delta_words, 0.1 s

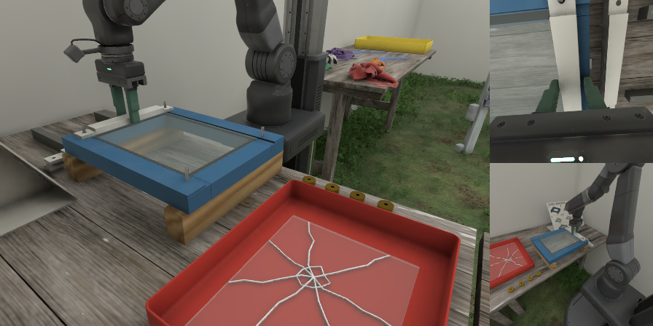R -265 232 677, 0 100 0, -81 0 59, 38. Base. Camera 336, 0 46 89, 100 -1 0

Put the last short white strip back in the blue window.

R left 1 up 17 tipaway 0 B500500500
